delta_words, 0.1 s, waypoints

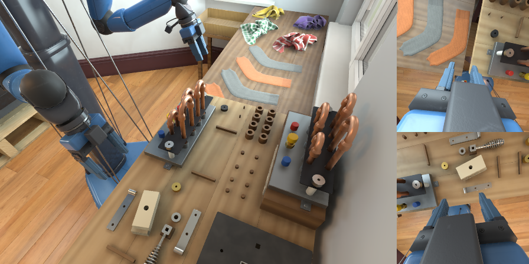R -236 475 321, 34 93 -15, -41 0 -91, 75. L -4 479 830, 34 93 -16, -41 0 -91, 40. Base. Camera 628, -3 75 66, 100 3 0

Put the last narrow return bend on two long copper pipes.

R left 1 down 5 near 1 tipaway 0 L right 0 tipaway 0 B501500500
